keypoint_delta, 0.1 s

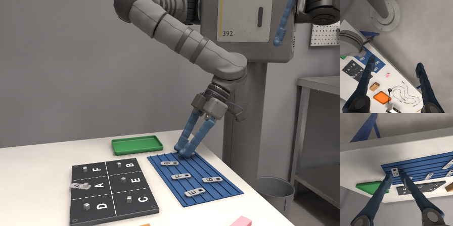R 36 306 727, -51 84 -18, 33 0 -94, 23. L 311 20 653, 0 100 0, 83 0 -55, 124. Camera 1128, 0 27 96, 100 0 0

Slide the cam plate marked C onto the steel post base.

R499505500502499494498499507 L500500500
